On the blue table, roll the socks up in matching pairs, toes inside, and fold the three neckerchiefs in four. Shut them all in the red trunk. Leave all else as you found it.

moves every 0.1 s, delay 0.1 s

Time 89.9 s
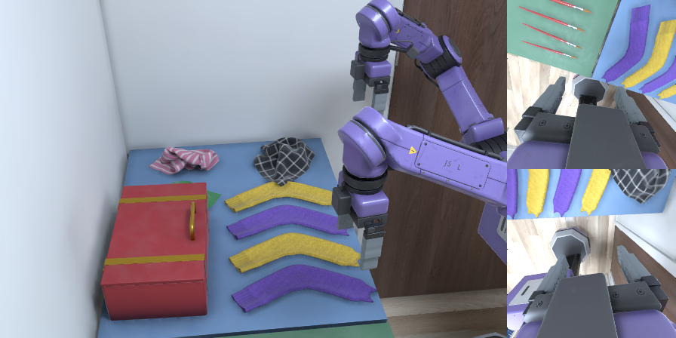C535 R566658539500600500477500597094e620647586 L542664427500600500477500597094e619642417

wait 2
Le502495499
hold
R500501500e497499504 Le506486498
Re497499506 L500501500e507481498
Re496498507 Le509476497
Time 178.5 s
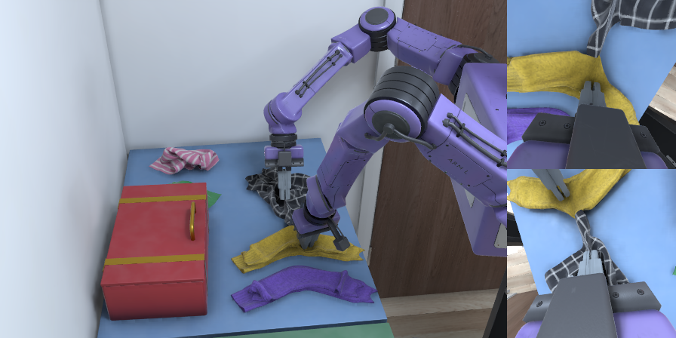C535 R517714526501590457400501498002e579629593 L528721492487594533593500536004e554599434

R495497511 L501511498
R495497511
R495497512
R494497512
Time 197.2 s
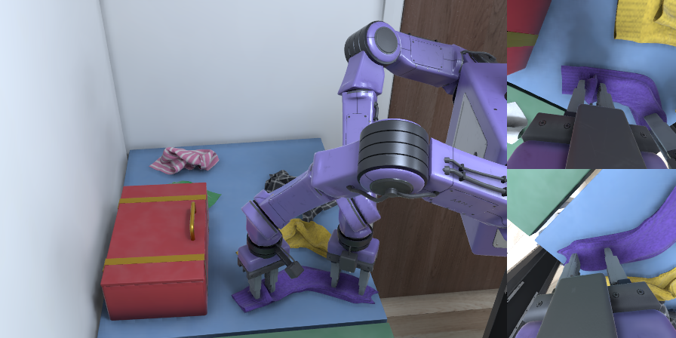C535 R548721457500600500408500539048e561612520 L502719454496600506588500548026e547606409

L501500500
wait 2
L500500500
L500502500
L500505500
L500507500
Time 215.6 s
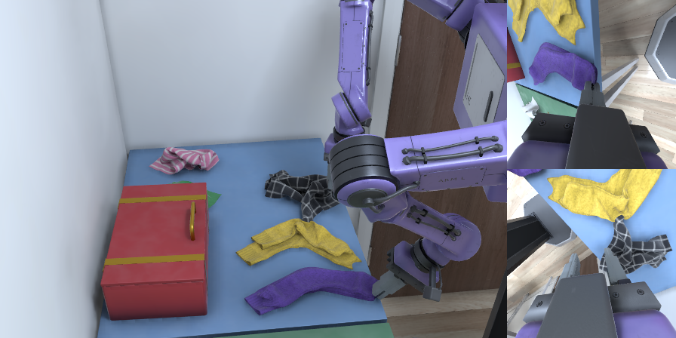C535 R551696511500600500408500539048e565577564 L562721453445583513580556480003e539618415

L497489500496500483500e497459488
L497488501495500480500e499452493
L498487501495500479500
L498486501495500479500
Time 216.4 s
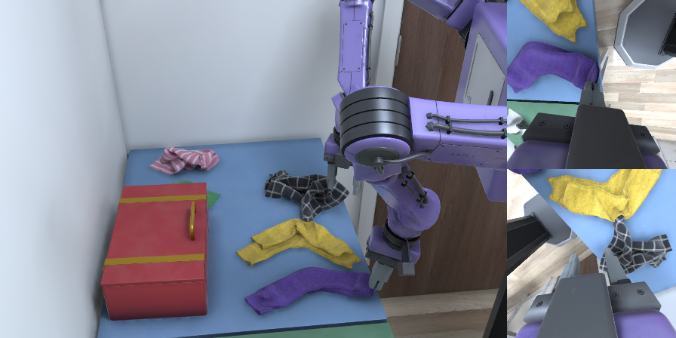C535 R551696511500600500408500539048e565577563 L560715453482598503595519476003e540594411

L493495503495500477500
L492494504495500478500
L491494505495500478500
L492493505496500477500
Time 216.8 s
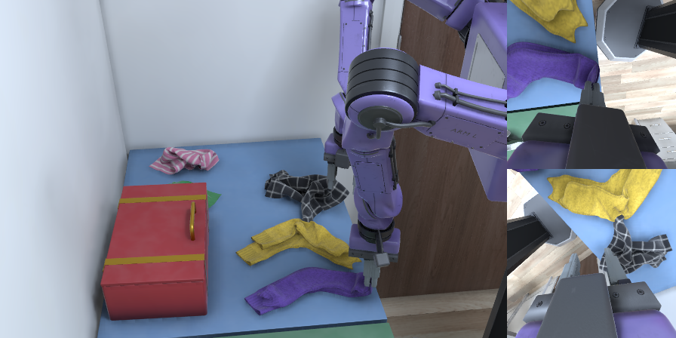C535 R551696511500600500408500539048e565577563 L557713454509600496597491476003e542584418

L494493503495500476500
L496493502496500476500
L498495501497500482500
hold
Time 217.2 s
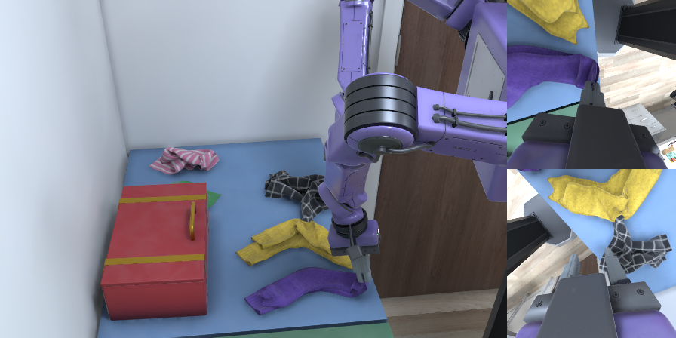C535 R551696511500600500408500539048e565577563 L555711454532594492591466477003e541591409

hold
hold
hold
L500500500
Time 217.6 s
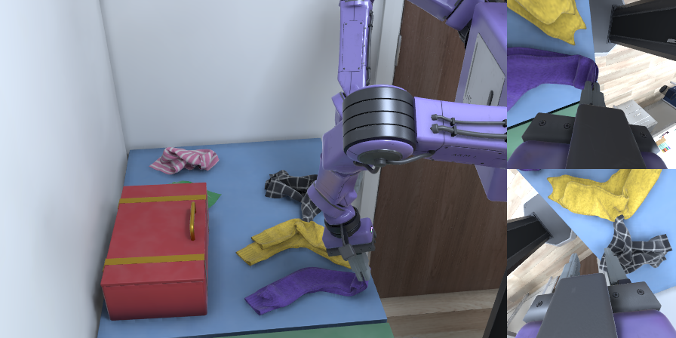C535 R551696511500600500408500539048e565577563 L555710455536593491590463477003e540593409

L499500500499500498500
L498500501499500496500
L496501501498500494500
L495501501498500493500
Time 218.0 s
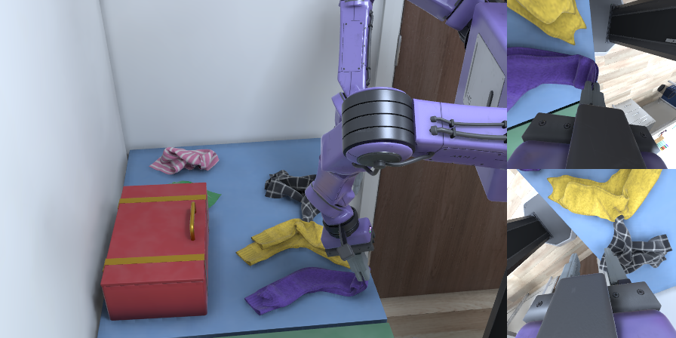C535 R551696511500600500408500539048e565577563 L555711455538592490589461477003e540593409

L495502501498500492500
L495502501498500492500
L495502502498500492500
L495501502498500492500
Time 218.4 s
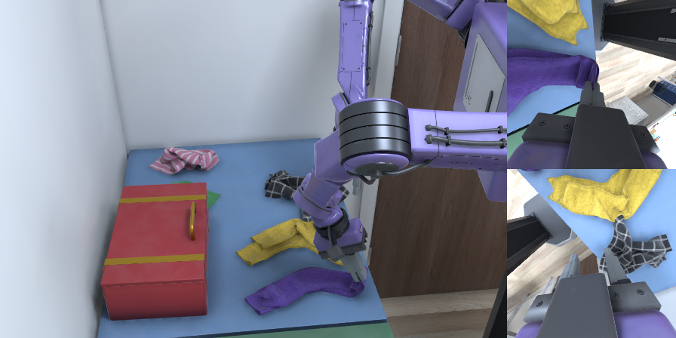C535 R551696511500600500408500539048e565577563 L553711455547588488585452479003e539598409

L495501502498500492500
L495501501498500492500
L494501501498500492500
L494501501498500492500
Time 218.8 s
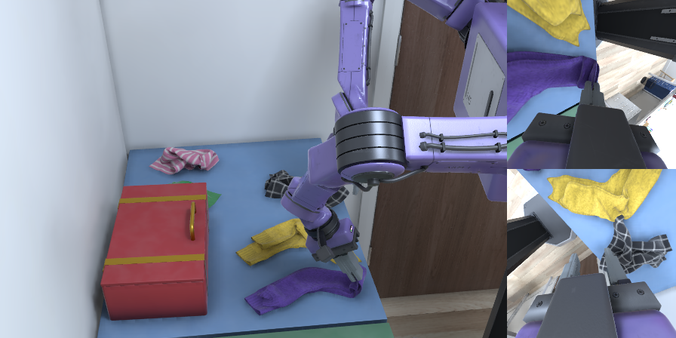C535 R551696511500600500408500539048e565577563 L551711456554583486580444480003e539603411

L494501501498500492500
L495501502498500492500
L495502502498500492500
L495503502498500493500
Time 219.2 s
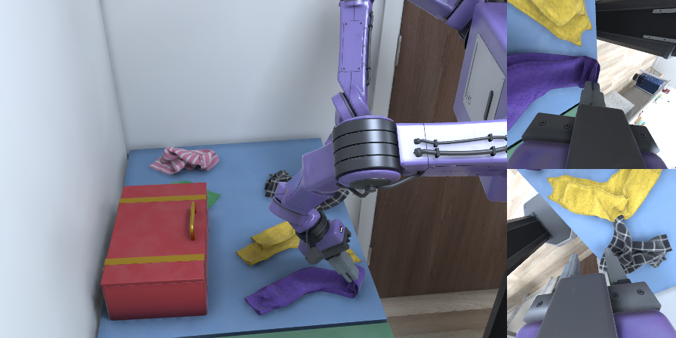C535 R551696511500600500408500539048e565577563 L549712456561577484575437481003e538607413

L495504501499500494500
L496505501499500495500
L496505501499500496500
L496505501499500496500
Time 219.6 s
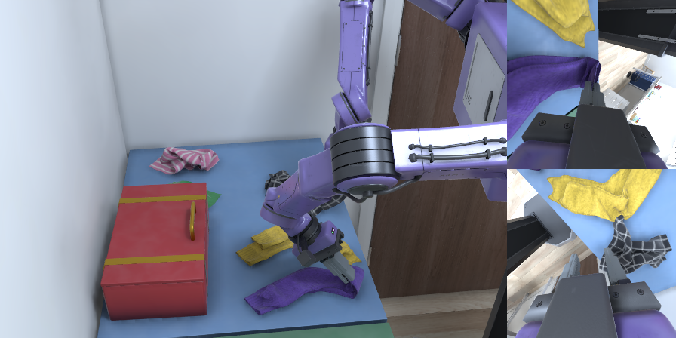C535 R551696511500600500408500539048e565577563 L548713457566573483571432482003e539611416

L495504501499500496500
L495504501499500495500
L496504501499500495500
L496504501498500495500
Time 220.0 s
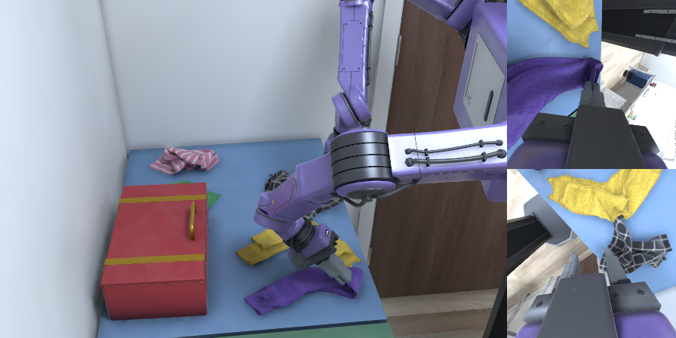C535 R551696511500600500408500539048e565577563 L546715457570570482567428483003e539615418

L496504501498500495500
L495505501498500495500
L496504501499500496500
L497503501500500497500
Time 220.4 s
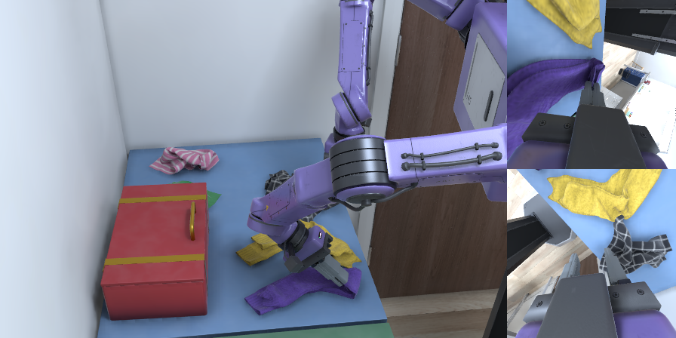C535 R551696511500600500408500539048e565577563 L545716457573565481563424484003e540620421

hold
hold
hold
hold
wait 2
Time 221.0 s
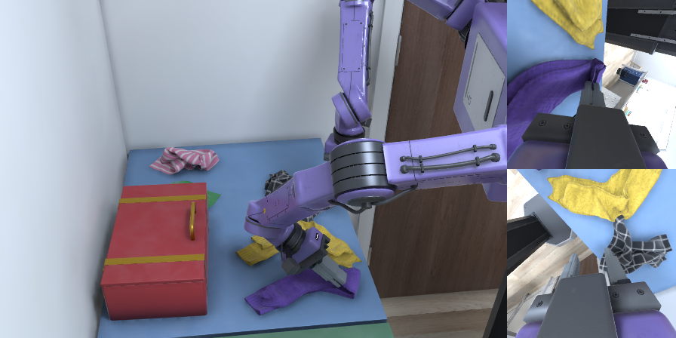C535 R551696511500600500408500539048e565577563 L545716457574565481562424484003e540621422

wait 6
L500500500500500500510
L500500500500500500506
L501500500
hold
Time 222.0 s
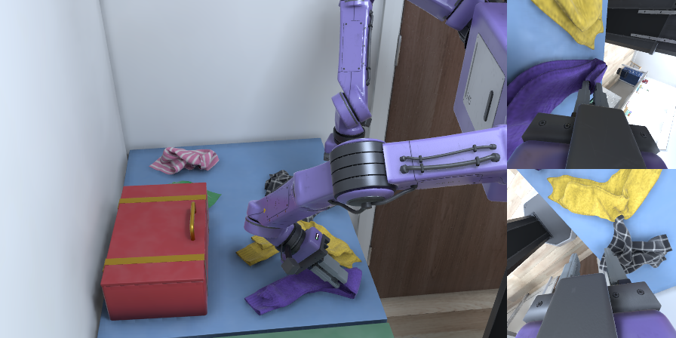C535 R551696511500600500408500539048e565577563 L545716457574565481562424484008e540621422

L501500500500500500508
hold
L501499499
L496498500
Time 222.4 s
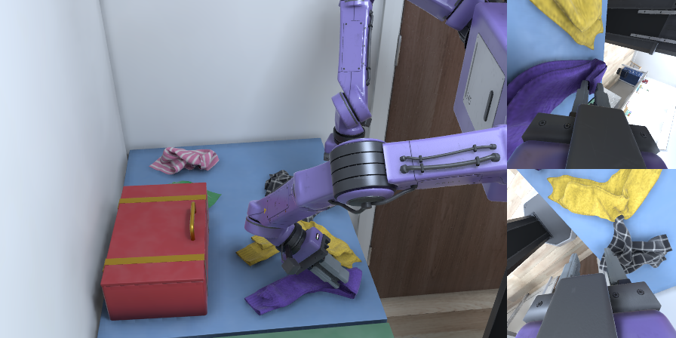C535 R551696511500600500408500539048e565577563 L545716457574565481562424484016e540621421

L490497502
L483496504
L481496505500500500508
L484492504501500505500
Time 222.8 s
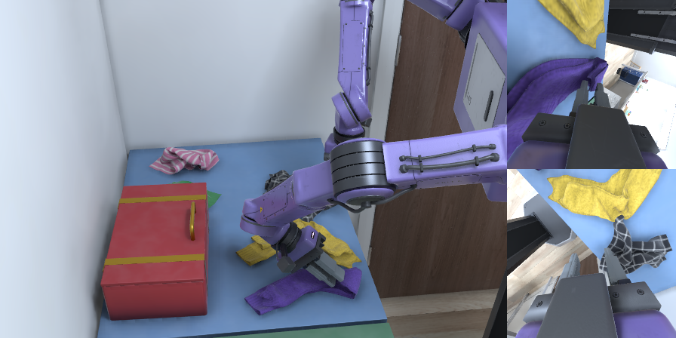C535 R551696511500600500408500539048e565577563 L541715458574564481562424484024e540621423

L490488503502500512507
L495484501504500518500e493459477
Re500501500 L498482500505500522505e495452471
L502484499506500522500
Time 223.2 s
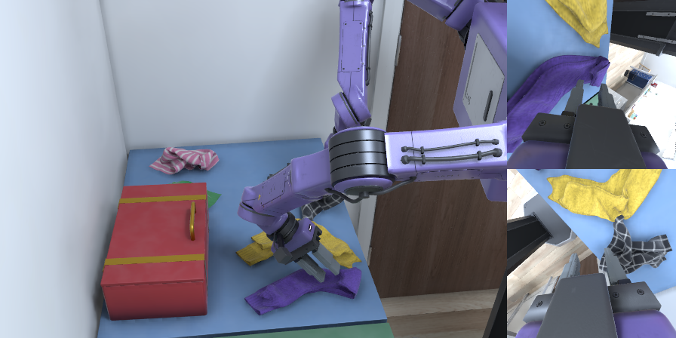C535 R551696511500600500408500539048e565577563 L538711459563576483574435482036e539611418

L506488499506500522505
L510493499506500521500
L512496498506500521505
L512497498506500521500
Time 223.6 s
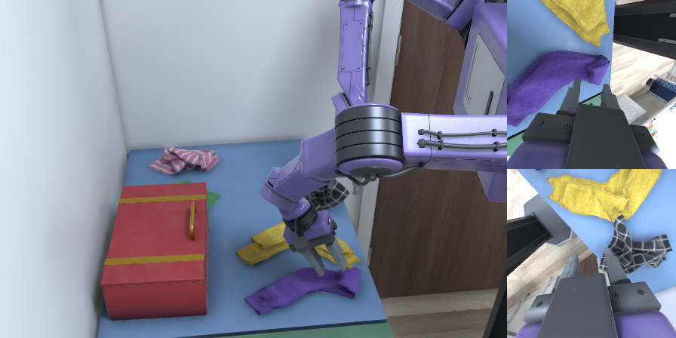C535 R551696511500600500408500539048e565577564 L540708458543590489587456478046e539598411

L512496497506500522505
L512496497506500522500
L513495498506500521505
L512495498506500521500e513461522
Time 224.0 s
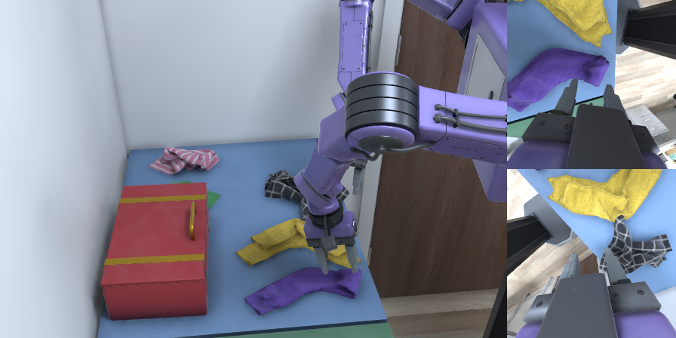C535 R551696511500600500408500539048e565577564 L544707457520598495595480476056e542586412

L512495498505500521500
L510496498504500516500
hold
hold
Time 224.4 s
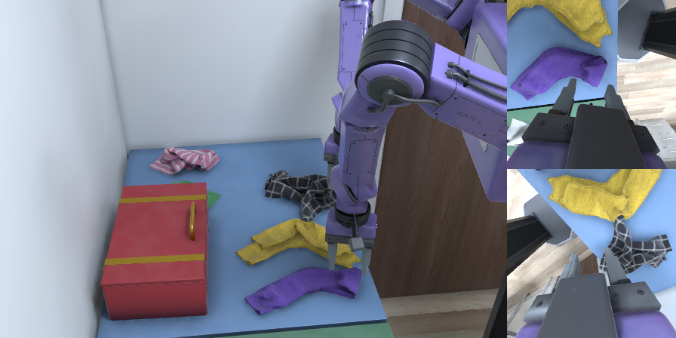C535 R551696511500600500408500539048e565577564 L547706457501600499597499476056e547575422

hold
L500500499
hold
L500502501501501501503
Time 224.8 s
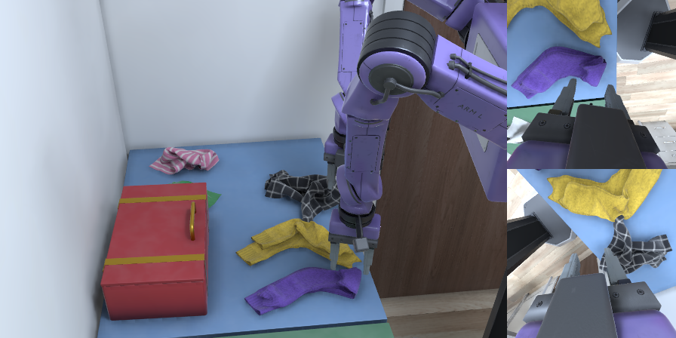C535 R551696511500600500408500539048e565577564 L547706456500600500597500476056e547574423

L500510505501503504500
L499518508502504506500
L500524511502506508500
L500525511502505507500
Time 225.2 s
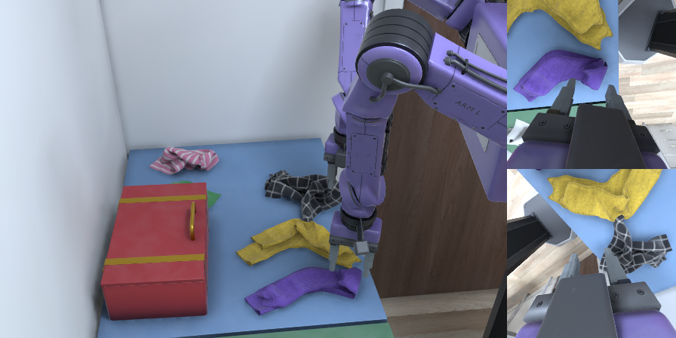C535 R551696511500600500408500539048e565577564 L547710458495600501596505472059e547576430

L500524508502504506500
L500522505
L499521502
L501519500500500501494
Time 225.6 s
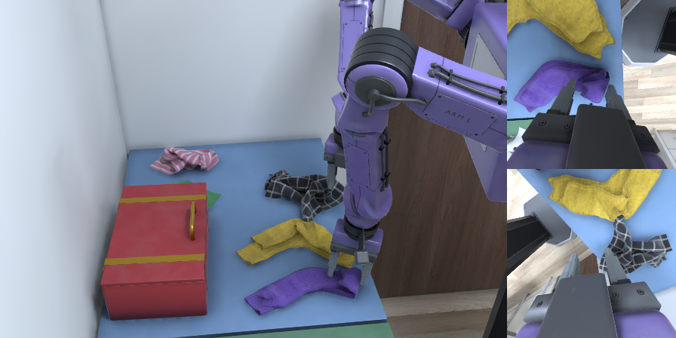C535 R551696511500600500408500539048e565577564 L547718460490599503595511469059e544585431

L501513500500500501500
L503507499501500503490
L503502499501500504490
L504500499502500504495
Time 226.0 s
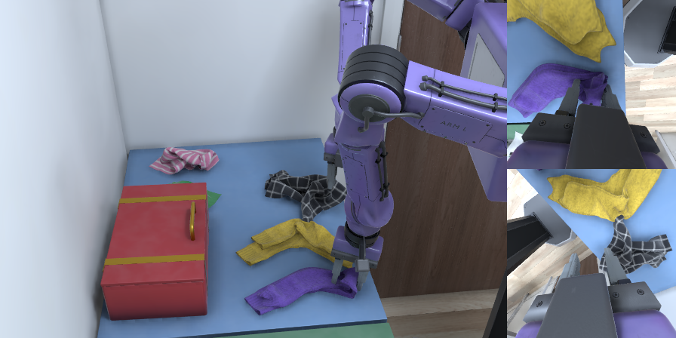C535 R551696511500600500408500539048e565577564 L548721460487599504594513469043e542589429

L504500499502500504500
L504500499502500504491
L504500499501500504500
L504500498501500504494
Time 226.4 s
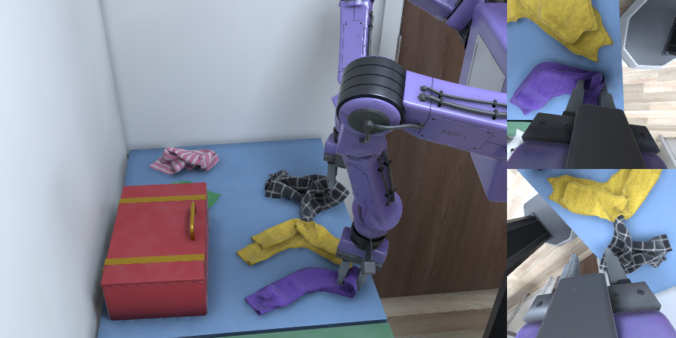C535 R551696511500600500408500539048e565577564 L549721460483598505594518470029e541591425

L504500498501500504500
L504500499501500504500
L503499500501500503500
hold
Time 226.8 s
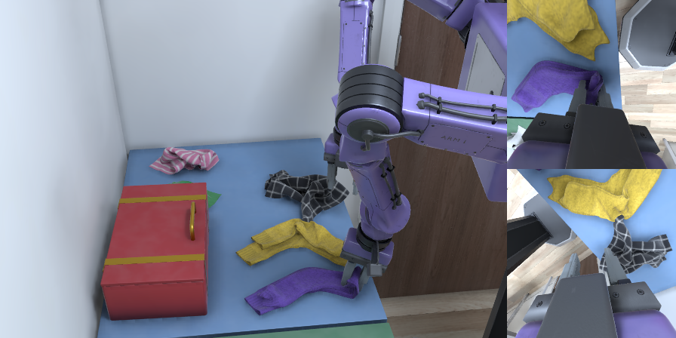C535 R551696511500600500408500539048e565577564 L550721460479598506593522470023e540593423

hold
hold
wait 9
L500500499500500500492
hold
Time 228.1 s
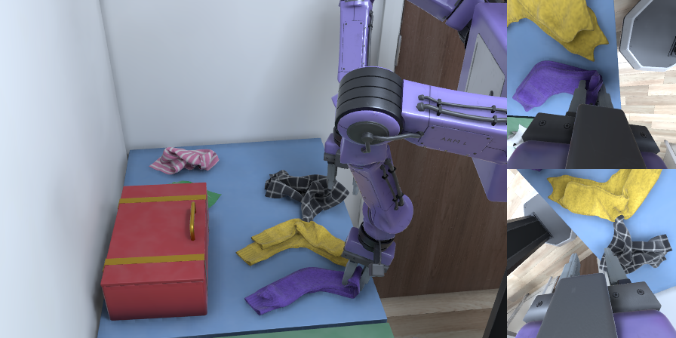C535 R551696511500600500408500539048e565577564 L550721460478597507593523470015e540593423

hold
hold
L500499500500500500495
hold
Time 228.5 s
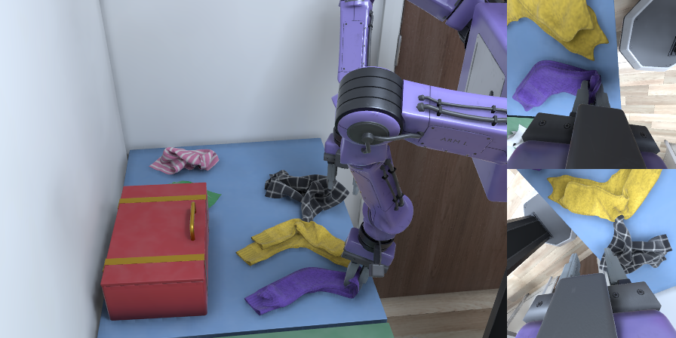C535 R551696511500600500408500539048e565577564 L550721459478597507593523470010e540593423

L501499500500500499500
L501500500498500493500
L501500499495500487500
L499499500494500483500
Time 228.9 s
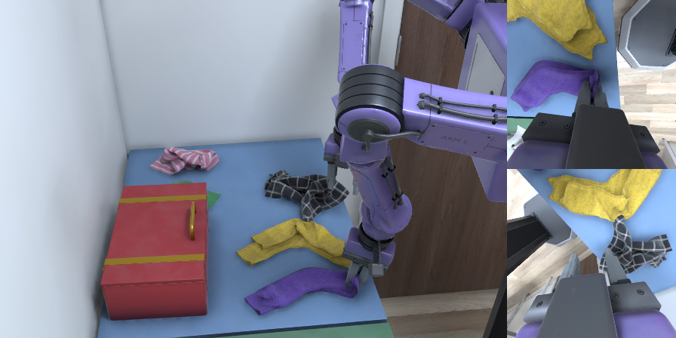C535 R551696511500600500408500539048e565577564 L551721459482598506593519470010e540593423

L500498500494500482500e518475546
L497497503495500484500e512485529
L496497504496500483500
L497497503495500482500e486519462
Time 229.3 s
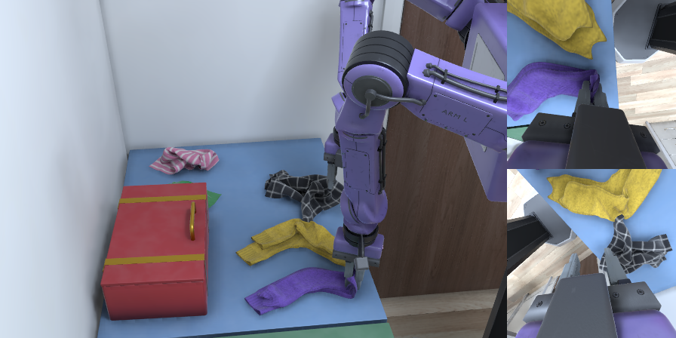C535 R551696512500600500408500539048e565577564 L550720460502600498595497469010e545585435

L500497500494500479500
L501497499494500478500
L500497500494500478500
L500498501494500478500
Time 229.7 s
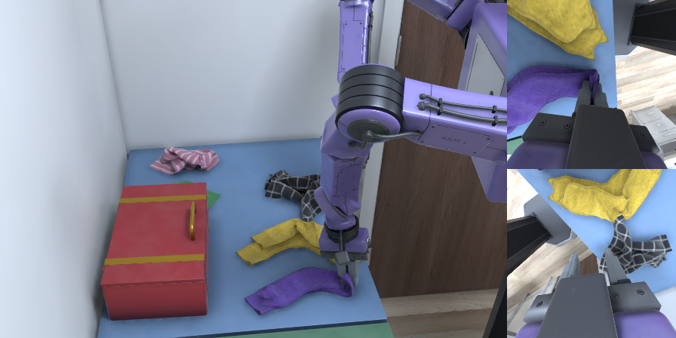C535 R551696511500600500408500539048e565577564 L549720460524597491592474470010e540595421

L499498501494500479500
L498498501494500479500
L497498501494500480500
L497498501493500480500
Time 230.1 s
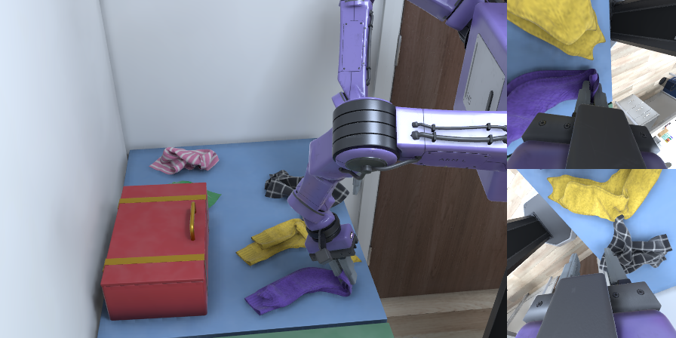C535 R551696511500600500408500539048e565577564 L549719460546588485583452473010e539605418

L498498502493500480500
L498498502493500480500
L497497502494500480500
L496497501494500480500
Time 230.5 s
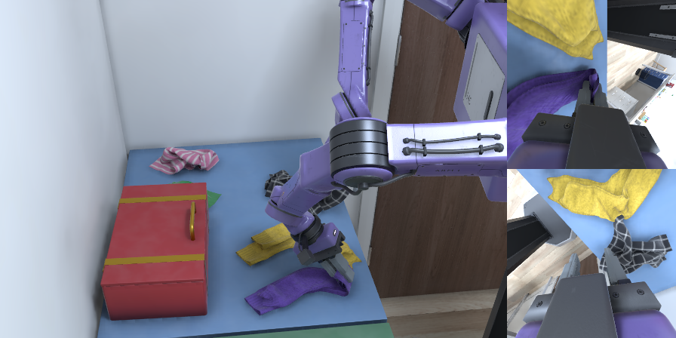C535 R551696511500600500408500539048e565577564 L548718460562576480572435477010e539612422

L496497501494500480500
L497497501495500483500
L498498501496500488500
hold
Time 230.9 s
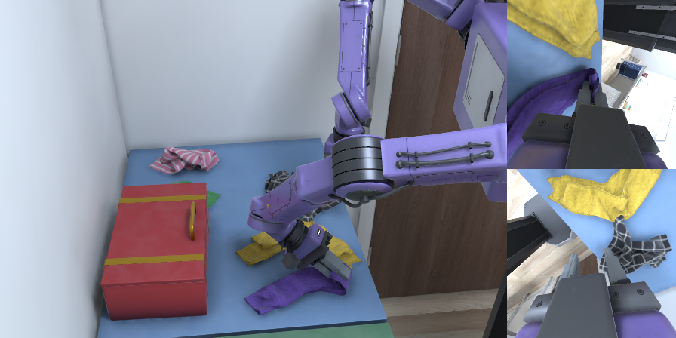C535 R551696511500600500408500539048e565577564 L546717461577559475556419482010e542625429

hold
hold
hold
hold
L500499500500500500503
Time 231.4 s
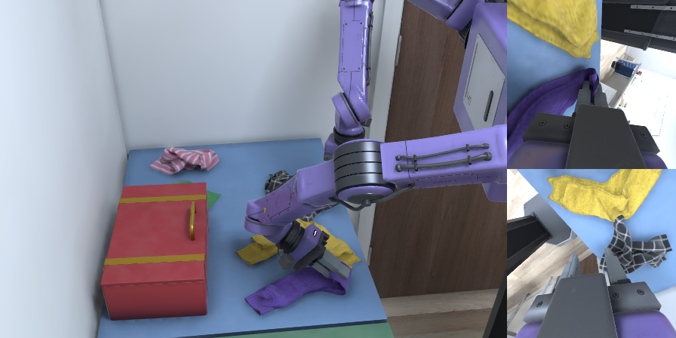C535 R551696511500600500408500539048e565577564 L546717461578557475554418483010e542626430

L499499500500500500506
L499498500
L498498500
L495499502501500501500
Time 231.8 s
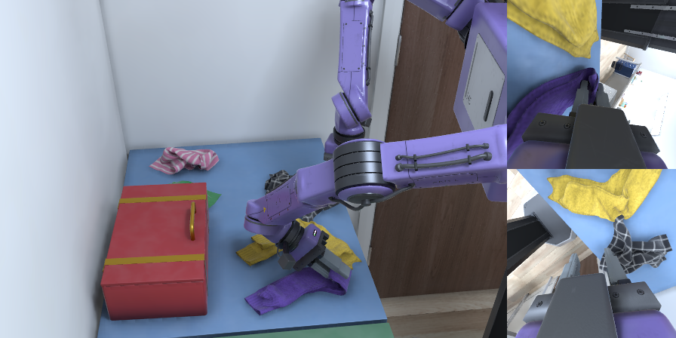C535 R551696511500600500408500539048e565577564 L546717461578557475554418483016e542626430

L491499503501500502500
L488500504
L486500505501500502500
L486501505501500502500
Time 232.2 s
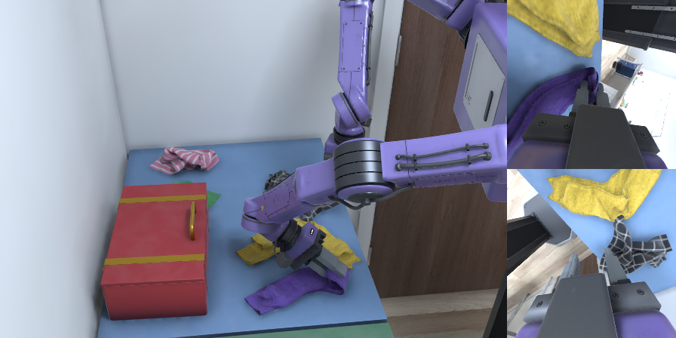C535 R551696511500600500408500539048e565577564 L544717462577558475556419482016e542626431

L486500504501500503500
L486500504
L486499504501500503505
L489497504502500507500
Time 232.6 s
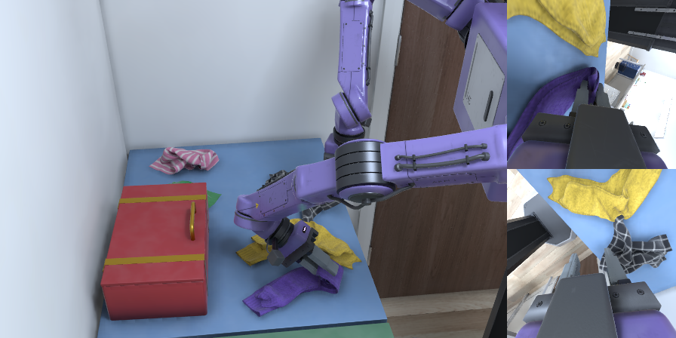C535 R551696511500600500408500539048e565577564 L539717463576561476558421481016e544629434

L492492503503500511508
L494488502505500515500
L496486501505500517505e487455477
L496486501506500517500
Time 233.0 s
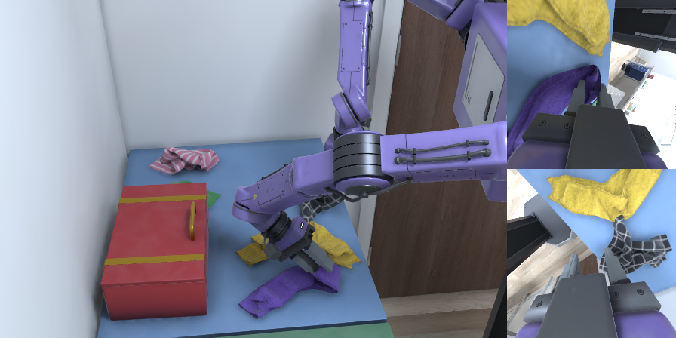C535 R551696511500600500408500539048e565577564 L536715464570568477565427479026e541622431

L496486501506500517506
L499488500506500518500
L504491499506500520506
L507493498506500521500
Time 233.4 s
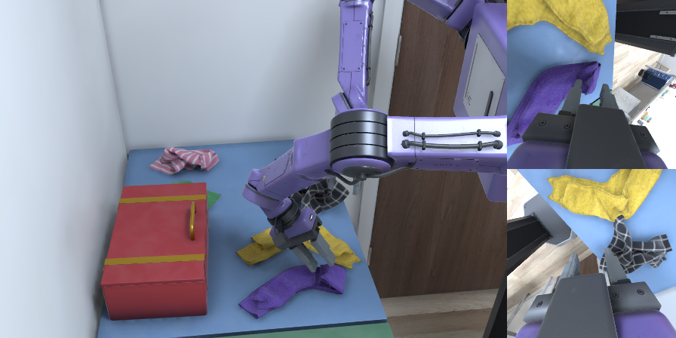C535 R551696511500600500408500539048e565577564 L535711464553583483579444475043e539605422

L509494497507500521506
L509494497507500520500
L510493498507500520506
L509493498507500521500e510461500
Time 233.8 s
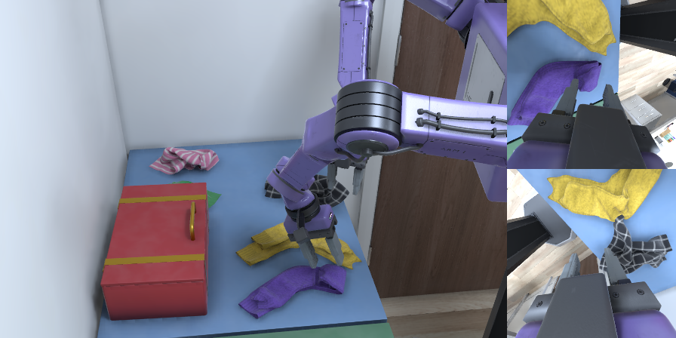C535 R551696511500600500408500539048e565577564 L538709463532594489590466471055e540591419

L509492498507500521506
L509492498507501521500
L509492498507501519500
L508494498505500514500
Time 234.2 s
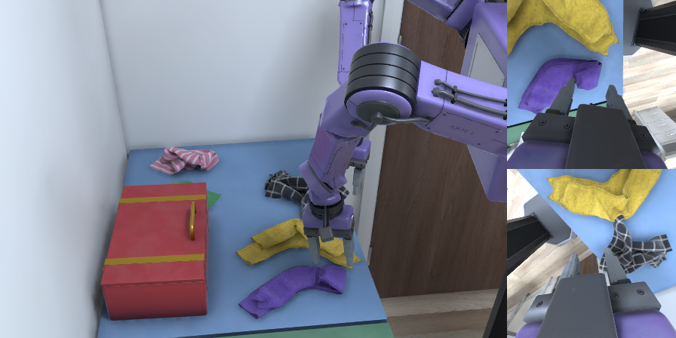C535 R551696511500600500408500539048e565577564 L540707463512599495594487470061e543582421

L505497499503500507500
L502499499
hold
hold
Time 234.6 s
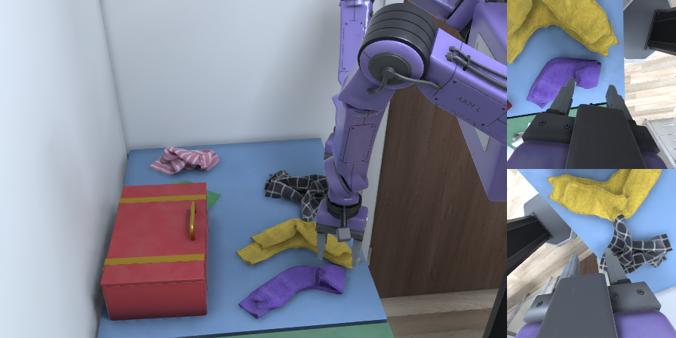C535 R551696511500600500408500539048e565577564 L542705462500600500595500469061e548574429

hold
L498509501501497504500
L495517501502494507504e511502541
L493523500502493509500e519505560
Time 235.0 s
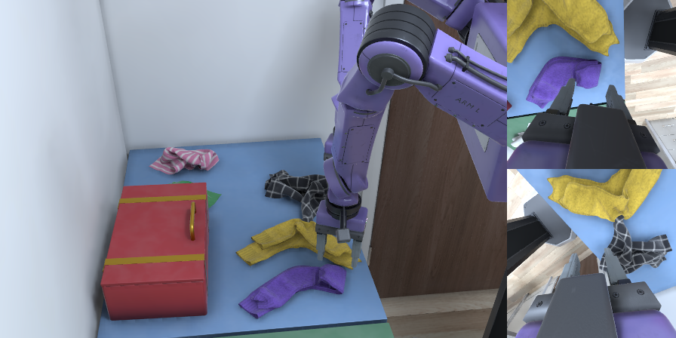C535 R551696511500600500408500539048e565577564 L542707462498600500595502470061e549574434

L494522499502492508500e514510548
L496521500502494507500e503515525
L498521500e489520499
L498521501e481524483
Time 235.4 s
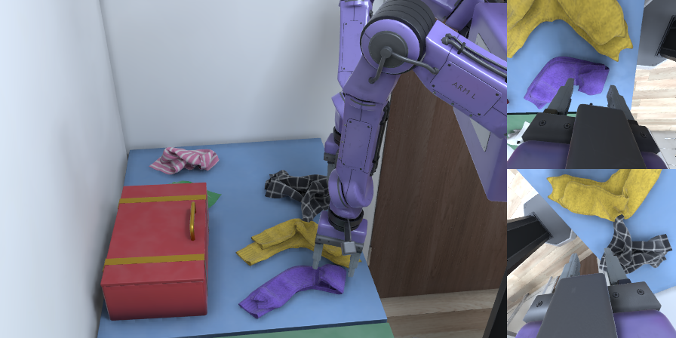C535 R551696512500600500408500539048e565577564 L540714462489599502597511478065e551578444

L498521500501499501500e479526476
L499518500500499501493e481524475
L501512500500499502500e486518479
L503505499501500503490e491511483
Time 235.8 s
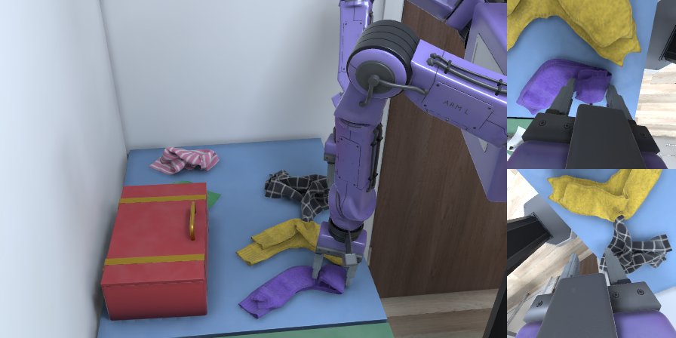C535 R551696511500600500408500539048e565577564 L539720462488599502597512479058e545585437

L503501499501500503490e494507486
L503500499501500504493e495505487
L503500499501500504500
L503500500501500504490
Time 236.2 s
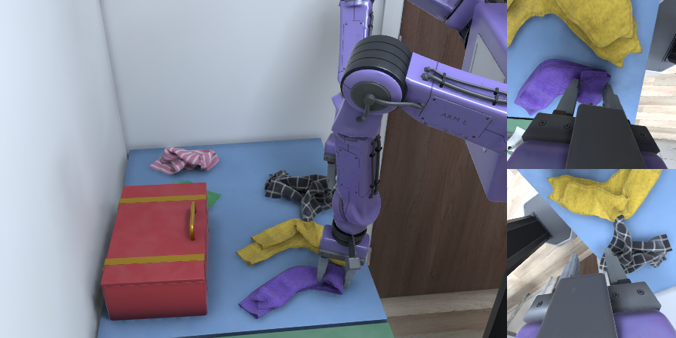C535 R551696511500600500408500539048e565577564 L540721462484599503597516480041e544587433

L504500500501500503500
L504500500501500503493
L503499500501500504500
L503499500501500504493
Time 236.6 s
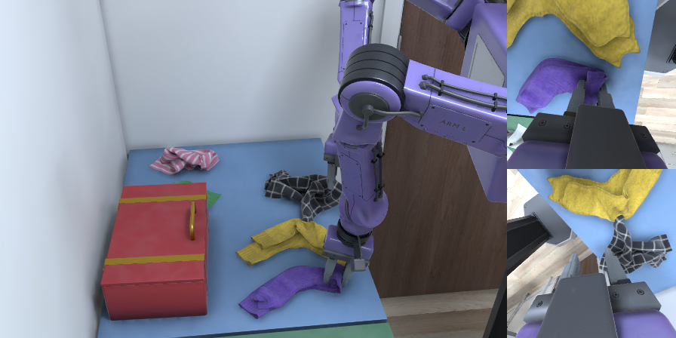C535 R551696511500600500408500539048e565577564 L541721462481598504596520480026e542589430

L503500499501500504500
L503500499
hold
L501500500500500501500
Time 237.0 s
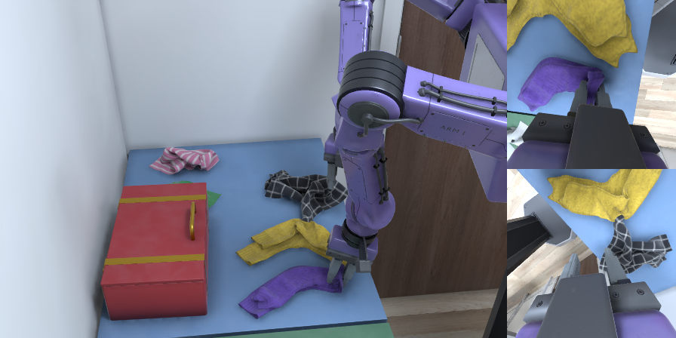C535 R551696511500600500408500539048e565577564 L542721462477597505595524480020e542590428

hold
hold
hold
L501499499498500494506
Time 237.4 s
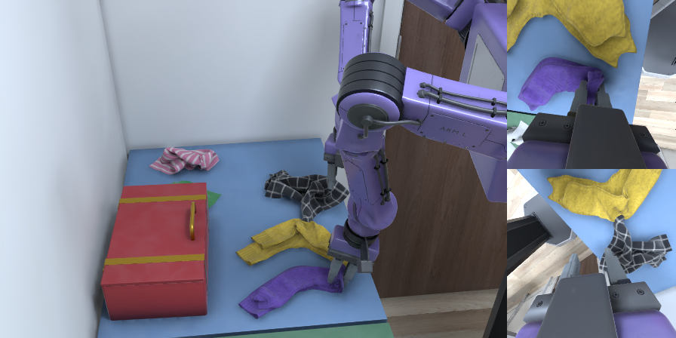C535 R551696511500600500408500539048e565577564 L542721462476597505595524480020e542591428

L502498498497500489500
L501495498496500486500e514478530
L500492500497500486500e515478529
L498490501498500487500e511482517
